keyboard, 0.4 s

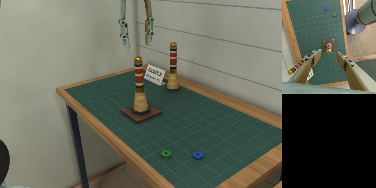R -24 228 978, 0 100 0, -95 0 -30, 70. Camera 1343, -2 42 91, 100 4 0

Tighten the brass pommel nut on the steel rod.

> r19
